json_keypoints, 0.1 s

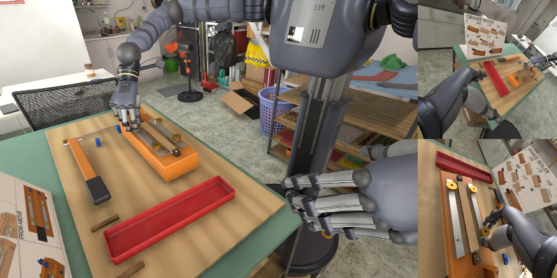R 562 -274 98, -1 0 -100, 67 75 -1, 28, tips 15 25 125, 24 68 125, 6 68 125, -10 41 61, -21 40 56. L 517 297 255, -36 -74 -57, -93 31 18, 96, tips 15 12 123, 21 -106 124, 4 -106 125, -13 -107 122, -28 -104 102. Base. Camera 766 371 441, -52 -67 -54, -78 63 -3
{"right": {"points": [562.4, -273.9, 217.9, 545.6, -292.1, 98.1, 577.6, -256.4, 97.8], "thumb": [15.1, 25.2, 124.9], "index": [24.0, 67.9, 125.4], "middle": [5.9, 68.4, 125.2], "ring": [-10.2, 41.0, 61.4], "little": [-21.5, 39.5, 55.9]}, "left": {"points": [559.5, 386.2, 323.1, 462.5, 315.0, 265.6, 570.8, 279.2, 244.5], "thumb": [15.0, 12.0, 123.1], "index": [21.1, -105.7, 124.2], "middle": [4.0, -106.2, 125.3], "ring": [-12.5, -106.9, 121.5], "little": [-28.1, -104.4, 102.2]}, "base": [0.0, 0.0, 0.000]}

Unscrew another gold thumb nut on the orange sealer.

{"right": {"points": [562.1, -273.9, 217.8, 542.2, -287.6, 97.9, 581.6, -260.5, 97.7], "thumb": [14.8, 24.9, 124.9], "index": [24.1, 67.7, 125.5], "middle": [5.8, 67.6, 125.3], "ring": [-10.2, 41.2, 64.1], "little": [-20.8, 39.3, 57.6]}, "left": {"points": [559.9, 386.4, 323.3, 463.0, 315.2, 265.8, 571.3, 279.4, 244.6]}}
